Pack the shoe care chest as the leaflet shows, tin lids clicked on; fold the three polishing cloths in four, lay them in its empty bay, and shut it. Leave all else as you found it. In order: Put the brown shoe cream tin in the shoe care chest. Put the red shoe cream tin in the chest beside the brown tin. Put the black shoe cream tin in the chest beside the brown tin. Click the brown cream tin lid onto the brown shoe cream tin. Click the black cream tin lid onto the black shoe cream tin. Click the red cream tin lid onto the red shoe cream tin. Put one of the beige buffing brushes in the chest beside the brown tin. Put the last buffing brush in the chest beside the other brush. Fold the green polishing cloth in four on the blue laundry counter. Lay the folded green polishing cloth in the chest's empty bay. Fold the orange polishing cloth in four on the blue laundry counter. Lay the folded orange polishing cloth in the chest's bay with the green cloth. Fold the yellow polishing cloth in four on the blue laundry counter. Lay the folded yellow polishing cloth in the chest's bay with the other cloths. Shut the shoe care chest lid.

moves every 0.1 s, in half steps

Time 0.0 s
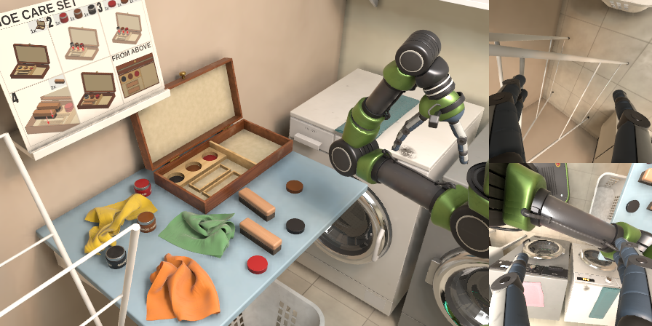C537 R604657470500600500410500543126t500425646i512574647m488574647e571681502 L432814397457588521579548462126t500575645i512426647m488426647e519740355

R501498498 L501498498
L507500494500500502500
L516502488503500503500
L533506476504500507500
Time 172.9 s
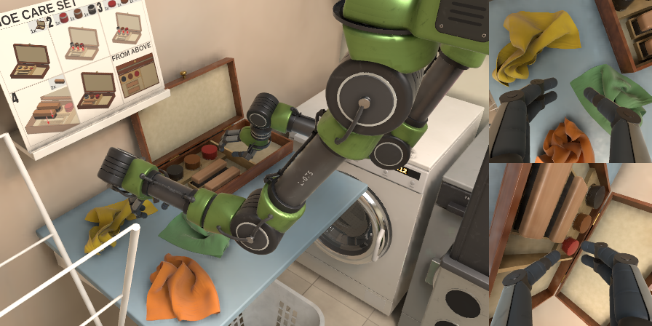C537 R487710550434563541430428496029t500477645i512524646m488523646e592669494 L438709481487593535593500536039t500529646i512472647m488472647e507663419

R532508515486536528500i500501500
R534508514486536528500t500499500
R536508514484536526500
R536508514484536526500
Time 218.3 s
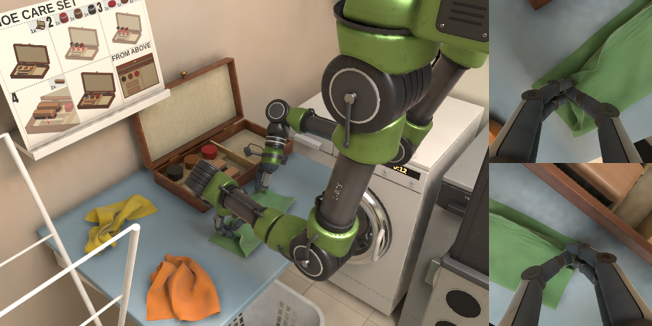C537 R511731529476597500501500600000t500497645i512502646m488502647e596670498 L488731483495598517597500525000t500502644i512493648m488494645e536673409

R500502500500502500500 L500500500500498500500
hold
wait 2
Rt500524484i500482489m500479488 L501500498t500476484i500523487m500516491
R502498500t500503495i500501497m500499496 L500500498t500497495i500504495m500500498
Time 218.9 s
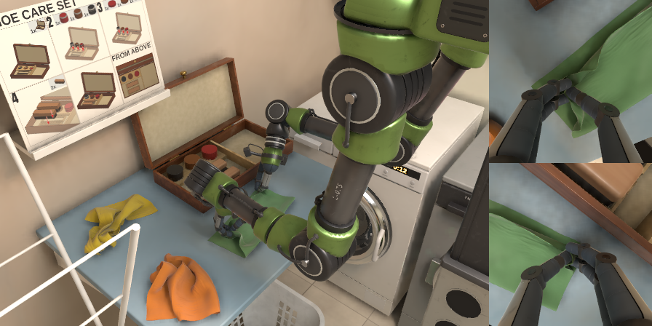C537 R510731529476597500502500600000t500497645i512502646m488502647e596670499 L488731483495598517597500526000t500502644i512493648m488494645e536673410

Rt500478501i500523501m500522500 Lt500522501i500482499m500480501
Rt500471502i500530501m500529500 Lt500528502i500480499m500476502
Rt500466502i500532501m500531500 Lt500533502i500472500m500473501
Rt500482501i500518500m500518500 Lt500518500i500483500m500485500
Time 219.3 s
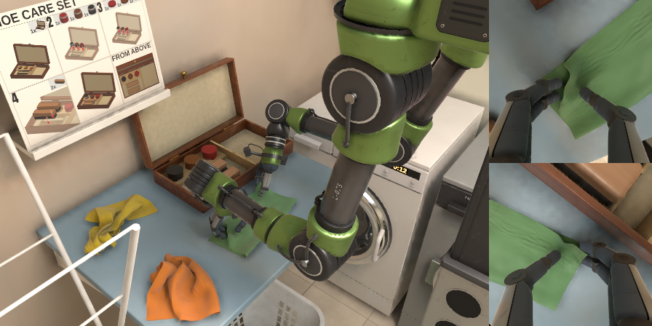C537 R511731529476597500502500600037t500472646i512527647m488526647e596670499 L488731483495598517597500526036t500527646i512475646m488473647e536673410

Rt500494500i500507500m500508500 Lt500507500i500491500m500494500
Ri500501500 Li500498500
R502498500i500499500 L500498498
R502498501 L498498499
R501498504m500499500 L495498497
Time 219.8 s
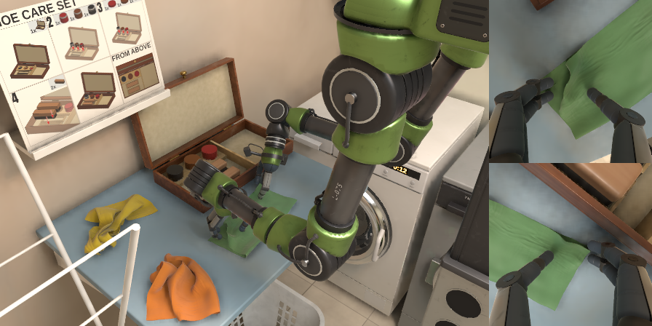C537 R511731530476597500502500600051t500466646i512534647m488534647e596670499 L488731483495598517597500526050t500534645i512467646m488467646e536673410

R501498506 L495498497
L495498497
R501498504 L495498497
R501498504 L493498497
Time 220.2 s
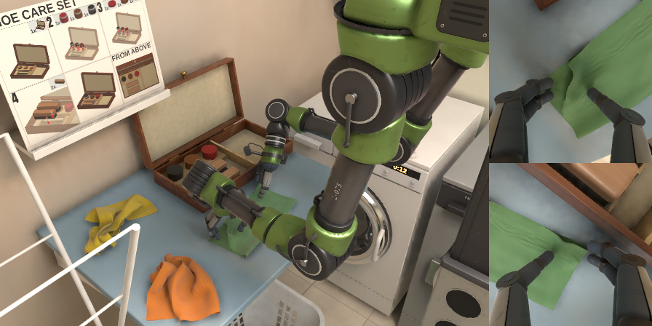C537 R511731530476597500502500600050t500466646i512533647m488533647e596670499 L487731483495598517597500526050t500534646i512467646m488467647e536673410

R501498506 L493498497
R501498506 L493498497
R501498506 L495498497
L495498495
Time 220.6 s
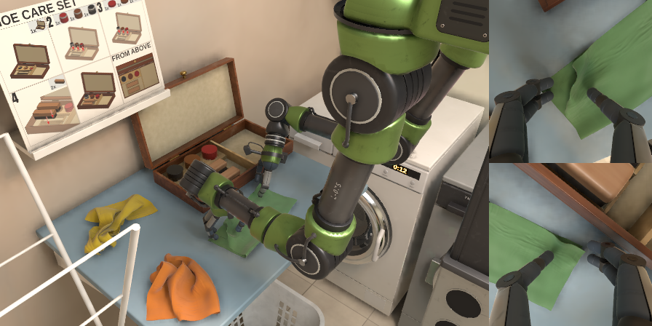C537 R511731531476597500502500600050t500466646i512533647m488533647e595669500 L485731483495598517597500526050t500534646i512467646m488467647e535673410

R501498504 L495498495
R501498506 L495498495
L493498497
R503498505 L493498497
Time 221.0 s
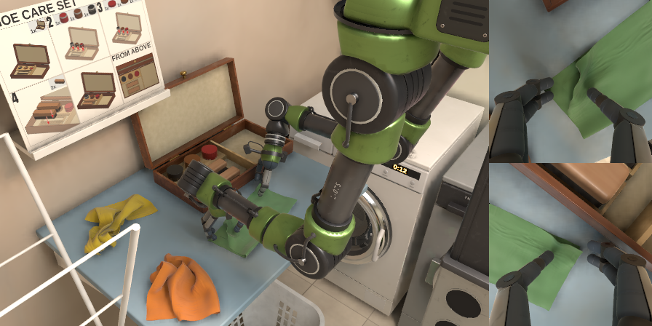C537 R510731532476597500502500600050t500466646i512533647m488533647e595669500 L484731482495598517597500526050t500534646i512467646m488467647e534672411

R503498503 L493498497
R503496505 L495496497
R501492504 L495492497
R501486504 L495486497
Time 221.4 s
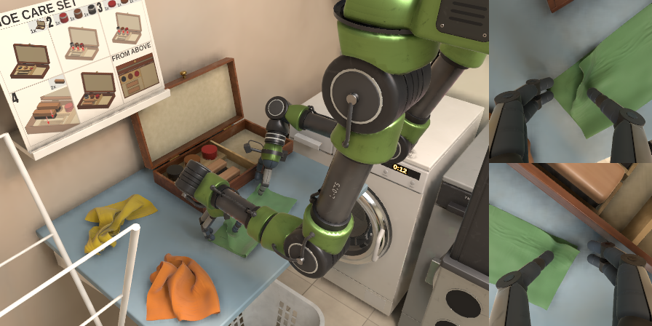C537 R511730533476597500502500600050t500466646i512533647m488533647e595669501 L483730482495598517597500526050t500534646i512467646m488467647e534672411

R501478504 L495478497
R503468503 L495470497
R502462501 L495462497
R502458501 L495458497
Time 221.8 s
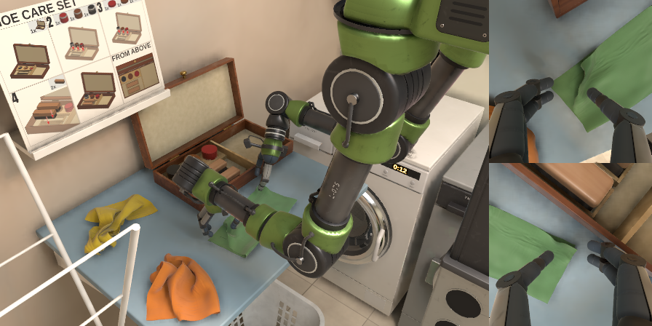C537 R511726534475597500502500600050t500466646i512533647m488533647e595669501 L482726482495598517597500526050t500534646i512467646m488467647e533672411

R502458501 L496456499
R500462502 L498462499
R502470501 L498470499
R500480500 L500480498
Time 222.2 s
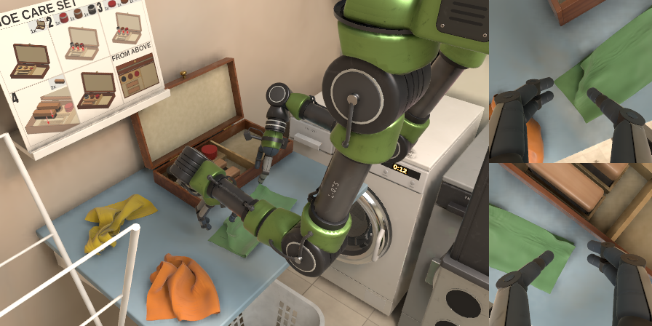C537 R511720535475597500502500600050t500466646i512533647m488533647e595669501 L481720481495598517597500526050t500534646i512467646m488467647e532672412

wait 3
R502498500
hold
hold
R504498499 L503498497
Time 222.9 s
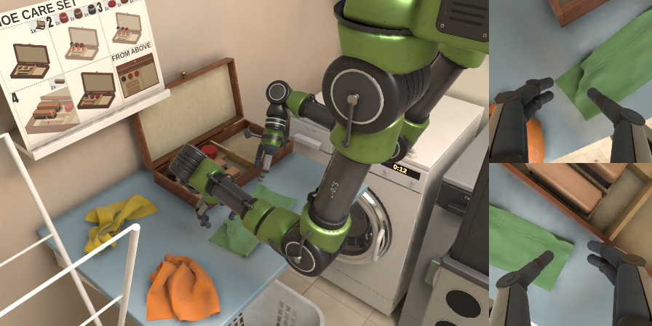C537 R511719535476597500502500600050t500466646i512533647m488533647e594669501 L481719481495598517597500526050t500534646i512467646m488467647e532672412

hold
hold
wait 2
R500500492500504498500t500504500i500498500m500498500 L497496497502498500500
R497500480499508496500t500514497i500490498m500490498 L491494490504494501500
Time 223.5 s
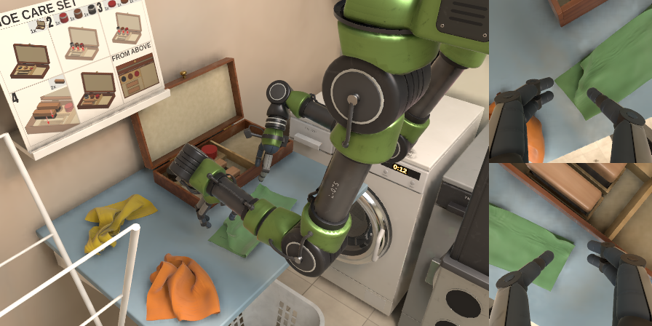C537 R511719535476597500502500600049t500466646i512533647m488533647e595669501 L481718481495598517597500526050t500534646i512467646m488467647e532672412

R495502462499516494500t500505499i500496500m500496500 L479486480509484502500
R491504445498522492500t500515496i500487498m500487498 L468480469513478503500
R489506429498530490500t500494501i500502501m500503501 L457472459515470503500
R487506419497534488500 L453470451517466504500
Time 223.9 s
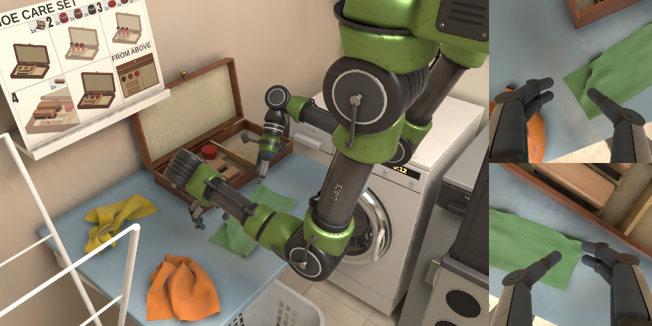C537 R509719527480598502514501599028t500478643i512524646m488523646e596670497 L476716477492597522593499536050t500534646i512467646m488467647e534673409

R486508417497536488500 L449468448519462504500
R487508419495536489500t500496501 L447466449522462505500
R486508417495536489500i500502500 L445466449520462506500
R486508417495536489500 L445466451520462506500
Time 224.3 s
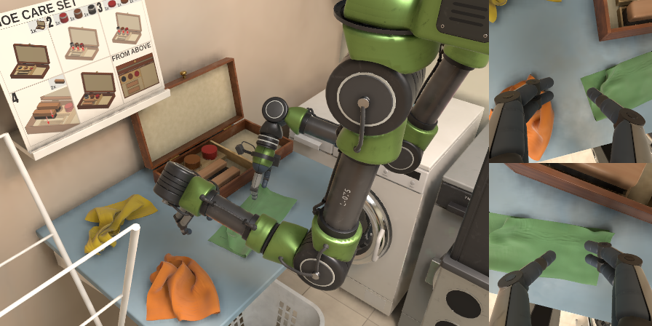C537 R507721513488599503534501594043t500469645i512529647m488530647e599671492 L467710469484594531583496555050t500534646i512467646m488467647e538673404

R487508419496534491500 L447468451520462506500
R489508429496532491500 L450468452520464506500
R493506444496524493500 L454470453517466504500
R495502462499518496500 L459474458515470505500
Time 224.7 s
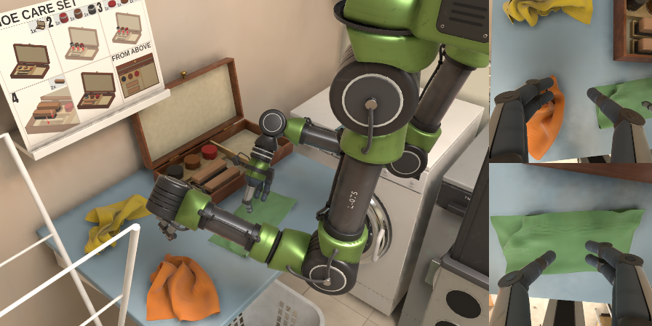C537 R505722501495600503551500586044t500469645i512530647m488530647e600672489 L458705461475589537570490571050t500534646i512467646m488467647e540674402

R497502478 L468480469513476503500
R500500490500504500500 L479484480509484502500
L489490490504490501500
hold
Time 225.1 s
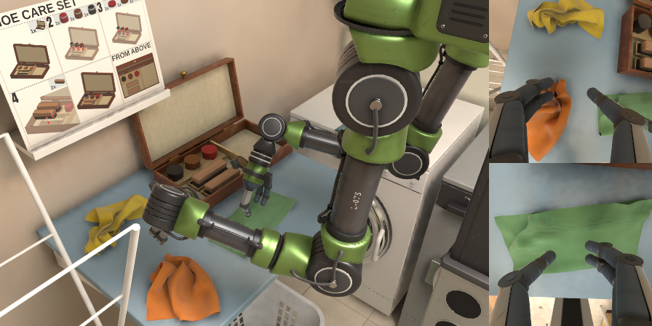C537 R505723498496600503555500584044t500469645i512530647m488530647e600672489 L453702457470587539562487578050t500534646i512467646m488467647e541674401

hold
hold
R502508501
R504520501
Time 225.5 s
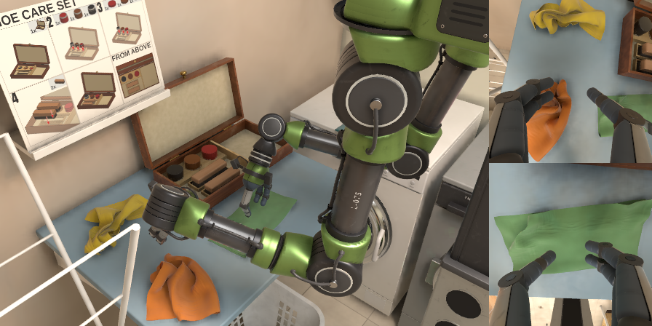C537 R505723498496600503554500584044t500469645i512530647m488530647e600672489 L453702457469587539561487578050t500534646i512467646m488467647e541674401

R504534501
R504540501
R502534501
R502524500
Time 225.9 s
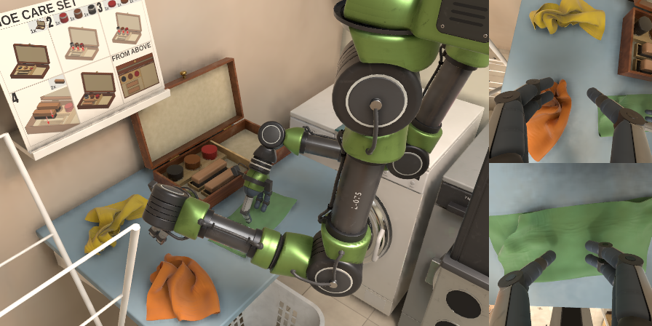C537 R505729499496600503554500584044t500469645i512530647m488530647e600672489 L453702457469587539561487578050t500534646i512467646m488467647e541674401

R502512500
hold
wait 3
R502500500
R502504500
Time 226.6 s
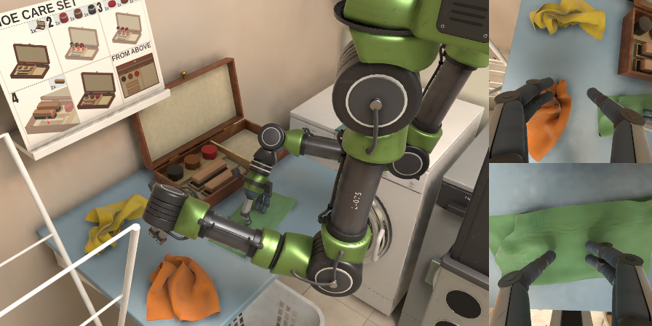C537 R505731499496600503554500584044t500469645i512530647m488530647e600672489 L453702457469587539561487578050t500534646i512467646m488467647e541674401

R502506500
R502508500
R502506500
R502508500
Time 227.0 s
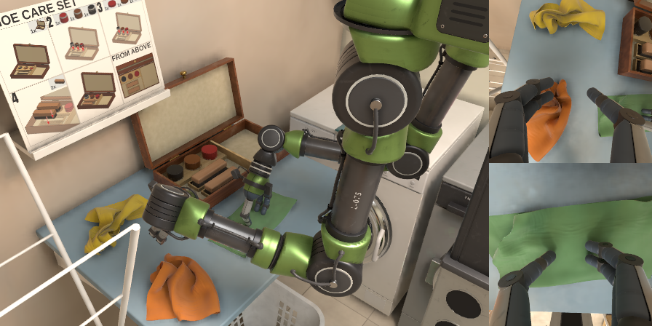C537 R505732499496600503554500584044t500469645i512530647m488530647e600672489 L453702457469587539561487578050t500534646i512467646m488467647e541674401

R502508500
R502508500
R502506500
R502508500
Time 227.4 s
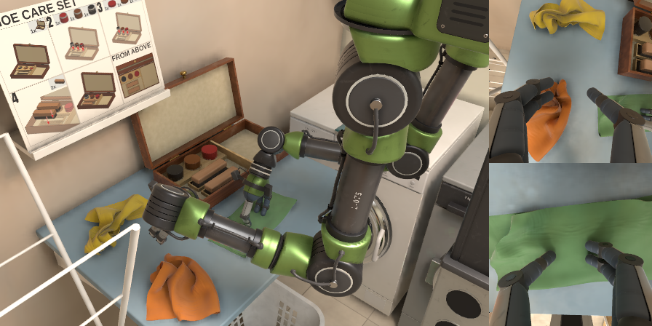C537 R505733499496600503555500584044t500469645i512530647m488530646e600672489 L453702457469587539561487578050t500534646i512467646m488467647e541674401

hold
hold
hold
Rt500505500i500495500m500496501
hold
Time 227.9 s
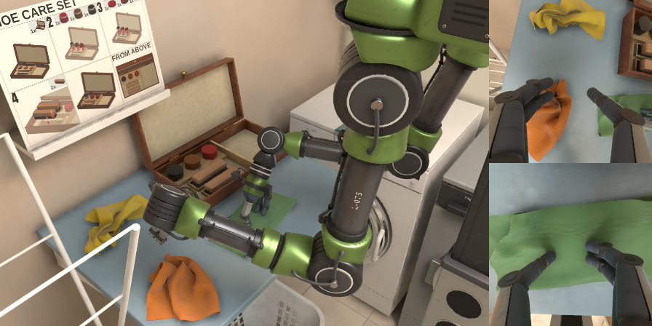C537 R505733499496600503555499584043t500470645i512530647m488530646e600672489 L453702457469587539561487578050t500534646i512467646m488467647e541674401

R504504499i500495500
Rt500505500i500495500m500496500
Rt500505500i500495500m500495500
R504506499t500505500i500495500
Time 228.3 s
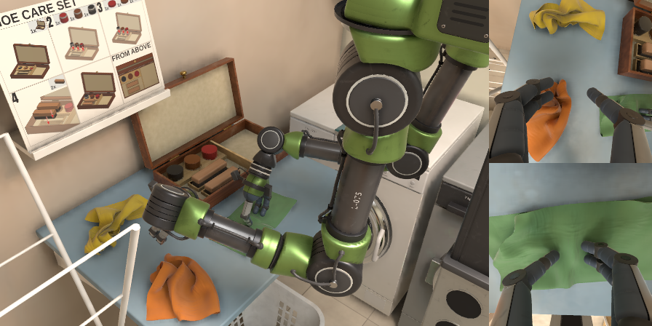C537 R505733499496600503554499584034t500475645i512524647m488528646e600672489 L453702457469587539561487578050t500534646i512467646m488467647e541674401

Rt500505500i500495500m500496500
R504504499t500505500i500495500m500496500
Rt500505500i500495500m500496500
Rt500505500i500495500m500496500
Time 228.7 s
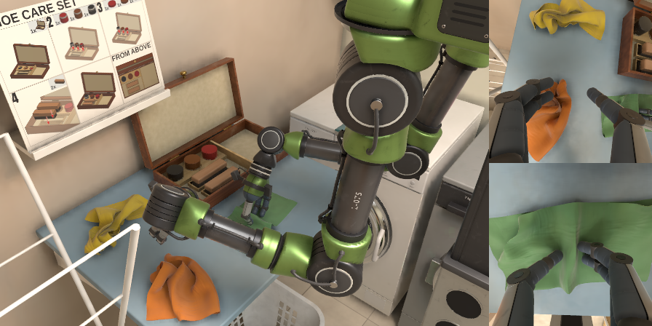C537 R505733499496600503554500584023t500481645i512518647m488524646e600672489 L453702457469587539561487578050t500534646i512467646m488467647e541674401

R504506499t500505500i500495500m500496500
Rt500505500i500495500m500496501
Rt500505500i500495500
Rt500505500i500495500m500496501
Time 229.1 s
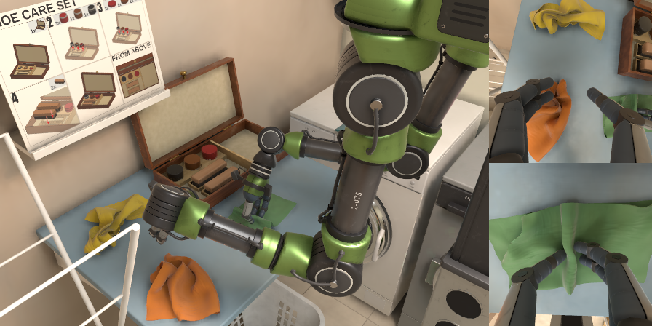C537 R505733499496600503554500584013t500486645i512513647m488520646e600672489 L453702457469587539561487578050t500534646i512467646m488467647e541674401

Rt500505500i500494500m500496500
R504504499t500505500i500494499m500496500
Rt500501500i500493499m500496500
Ri500498499m500496500
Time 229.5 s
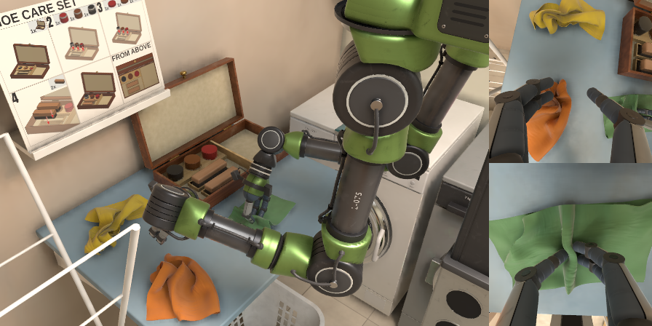C537 R505733499496600503554500584009t500488646i512512648m488516646e600672489 L453702457469587539561487578050t500534646i512467646m488467647e541674401

R504506501m500495500
Rm500495500
Rm500495500
Rm500495500
R504504499m500495500
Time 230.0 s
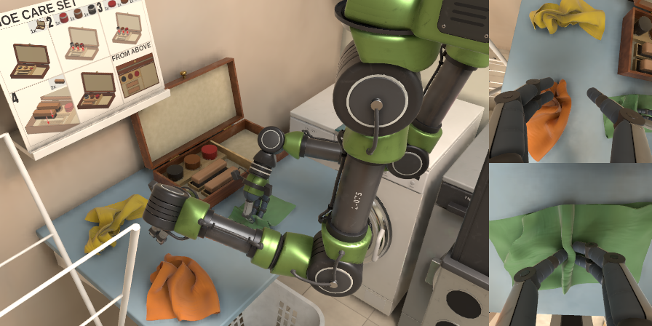C537 R505733499496600503554500584007t500487646i512512647m488512647e600672489 L453702457469587539561487578050t500534646i512467646m488467647e541674401

Rm500495500
R504506499m500495500
Rm500494500
Rt500502499m500499500
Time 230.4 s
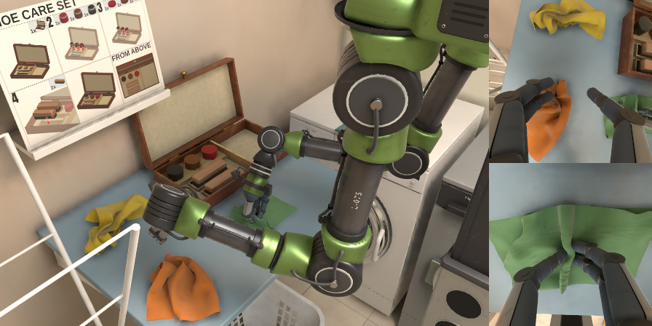C537 R505733499496600503554500584006t500487646i512512647m488508647e600672489 L453702457469587539561487578050t500534646i512467646m488467647e541674401

R504504499t500514494i500489496m500491496
Rt500525487i500480491m500483491 L502500500
Rt500531481i500475487m500477487
R503504497t500527483
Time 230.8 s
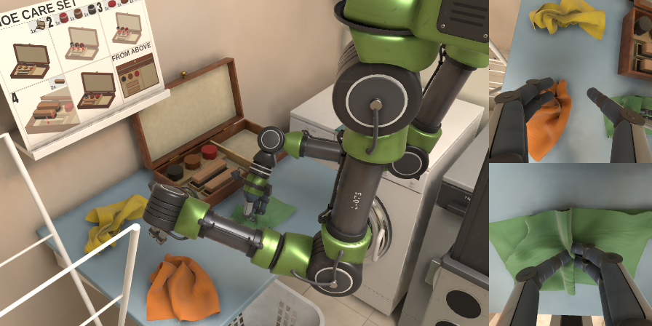C537 R505733499496600503554500584000t500493643i512507645m488506646e600672489 L453702457469587539561487578050t500534646i512467646m488467647e541674401

hold
R503506497
hold
hold
R504504499
hold
hold
R504506499
hold
hold
R504504499
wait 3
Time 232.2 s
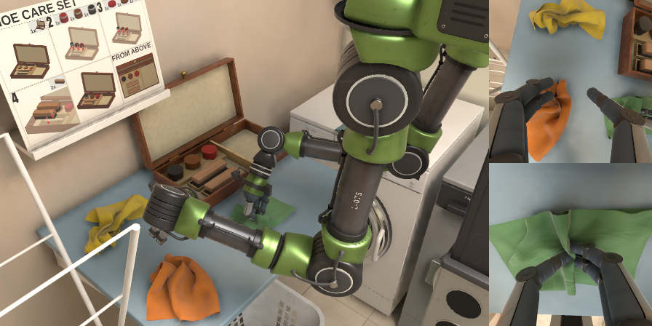C537 R505733499496600503555500584000t500493643i512507645m488506646e600672489 L453702457469587539561487578050t500534646i512467646m488467647e541674401

hold
R504502499
R504496499
R504486499
R504472499
R502460500t500524485
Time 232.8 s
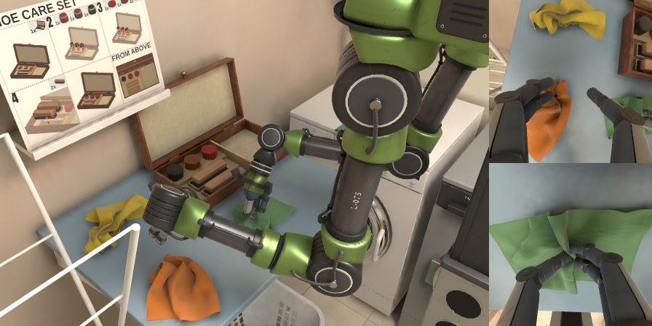C537 R505730499496600503555500584000t500493643i512507645m488506646e600672489 L452702457469587539561487578050t500534646i512467646m488467647e541674401

R502454500
R502450500500500502500
R502446501500498502500
R501444506503496505500
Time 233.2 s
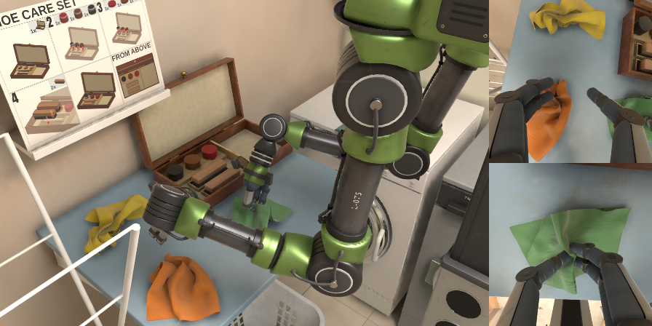C537 R505722499495600503554500584000t500493643i512507645m488506646e600672488 L453702457469587539561487578050t500534646i512467646m488467647e542674401

R502444510504494507500
R501444512506494509500
R501444512506494509500
R501440514509492510500
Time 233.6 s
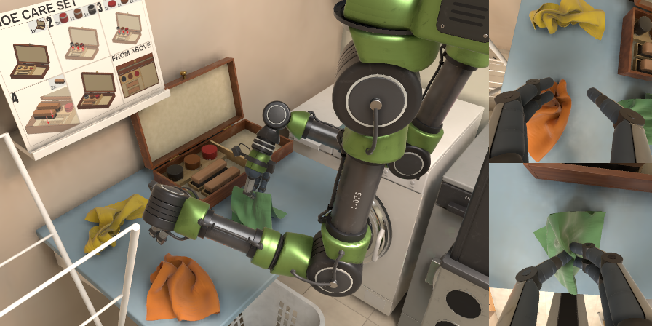C537 R504713501490599506551500586000t500493643i512507645m488506646e601672489 L453702457469587539561487578050t500534646i512467646m488467647e542674401

R501438514509492512500
R500438516509492512500
R499442515509492512500
R499446515507492511500
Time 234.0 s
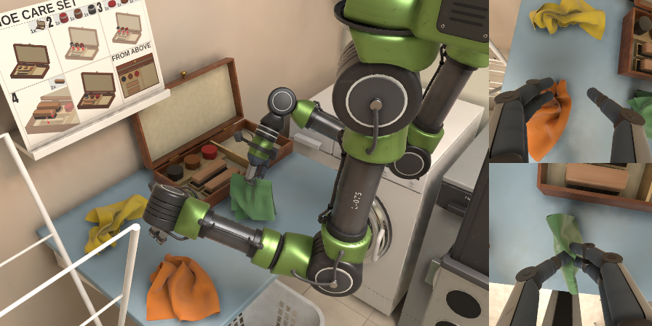C537 R504703504482598511547499588000t500493643i512507645m488506646e601672489 L453702457469587539561487578050t500534646i512467646m488467647e542674401

R501452512506492509500
R502462510504494507500
R501474506503496505500
hold
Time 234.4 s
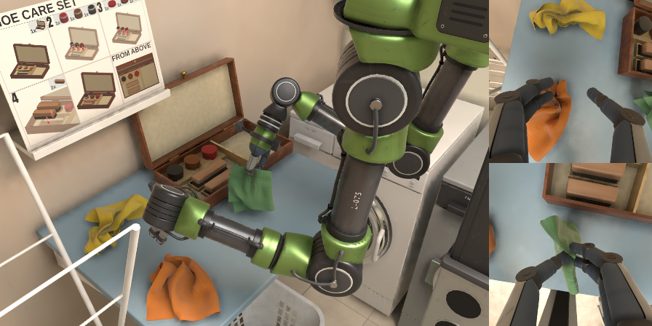C537 R503697505478597512544499590000t500493643i512507645m488506646e601672489 L453702457469587539561487578050t500534646i512467646m488467647e542674401

hold
hold
hold
hold
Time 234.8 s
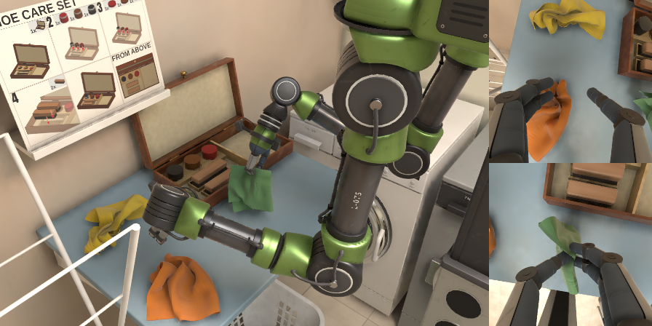C537 R503697505478597513544498590000t500493643i512507645m488506646e601672489 L453702457469587539561487578050t500534646i512467646m488467647e542674401

hold
hold
hold
hold
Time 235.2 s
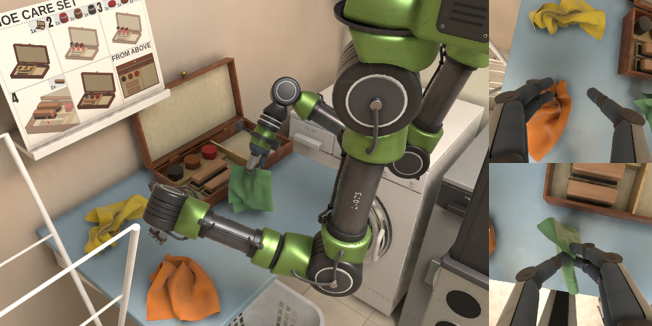C537 R503697505478597513544498590000t500493643i512507645m488506646e601672489 L453702457469587539561487578050t500534646i512467646m488467647e542674401

hold
hold
hold
hold
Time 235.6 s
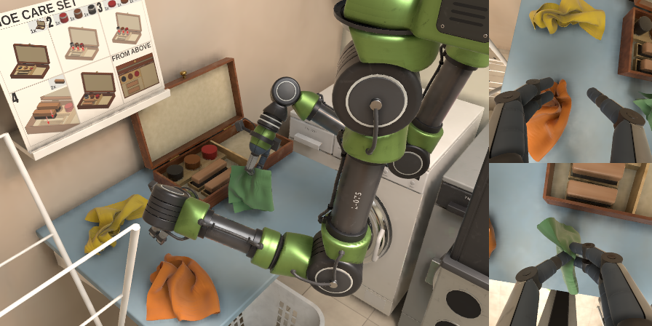C537 R503697505478597513544498590000t500493643i512507645m488506646e601672489 L453702457469587539561487578050t500534646i512467646m488467647e542674401

hold
hold
hold
hold
R503496505500504500500t500522486i500481490m500480489
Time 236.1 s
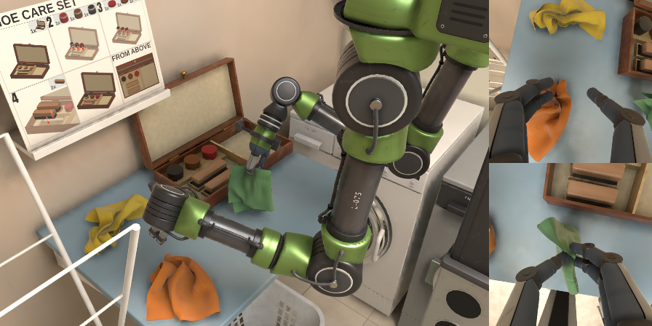C537 R503697505478597513544498590000t500493643i512507645m488506646e601672489 L453702457469587539561487578050t500534646i512467646m488467647e542674401

R505496511498508500500t500518490i500484493m500483492
R508494523499514502500t500516492i500487494m500486493
R509492531497520503500t500514493i500488494m500487494
R511490547495528503500t500512494i500489495m500489495
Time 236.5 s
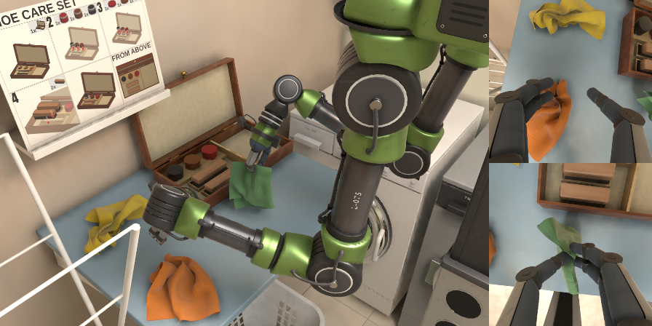C537 R504696509478597513551500586000t500493643i512507646m488506646e602672489 L453702457469587539561487578050t500534646i512467646m488467647e542674401

R513488556491536504500t500511495i500490496
R516486566491540504500i500491496m500490495
R516486568491544504500t500510496m500490496
R515486571491544504500i500492496m500491496
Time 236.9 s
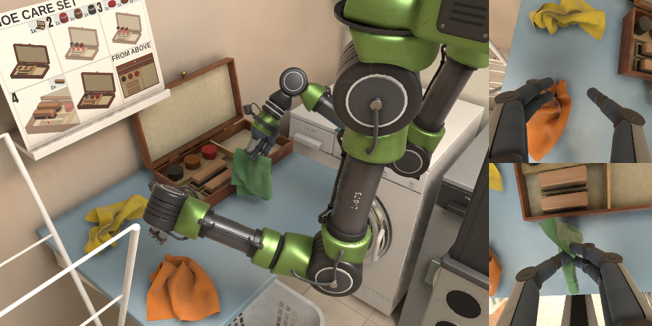C537 R506694520479597513570506572000t500493643i512507646m488506646e603672491 L453702457469587539561487578050t500534646i512467646m488467647e542674401

R514486569491542506500t500509496
R514486569491542506500
R512488569491542506500
R509490572491544506500m500491496
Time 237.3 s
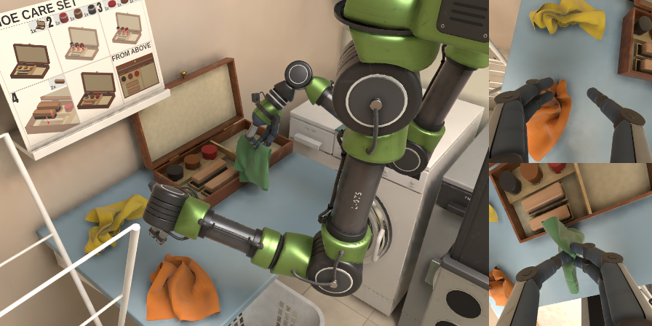C537 R508692532479597512585512552000t500493643i512508646m488506646e603672492 L453702457469587539561487578050t500534646i512467646m488467647e542674401

R504492577491544506500
R497496581492544508500
R490500580492542508500
R486502579494540510500
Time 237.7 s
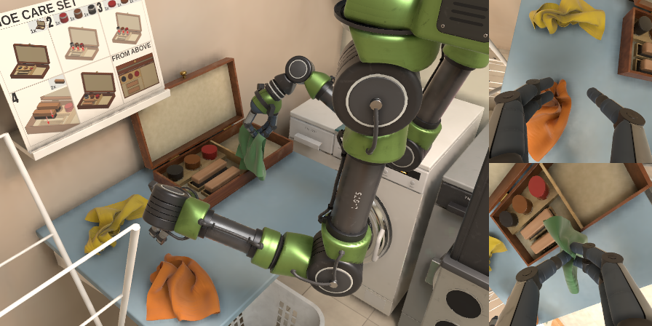C537 R507691545478597512594518528000t500493643i512508646m488506646e602671495 L453702457469587539561487578050t500534646i512467646m488467647e542674401

R484504578494538508500
R482506580494538510500
R481506583494540510500
R481506583494540510500
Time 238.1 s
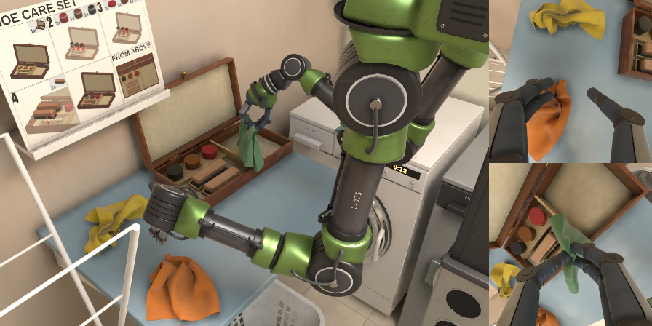C537 R503693559476596513597523506000t500493643i512508646m488506646e598670500 L453702457469587539561487578050t500534646i512467646m488467647e542674401

R481506583492540510500
R480506581492540510500
R482506580495538512500
R482504580495538512500
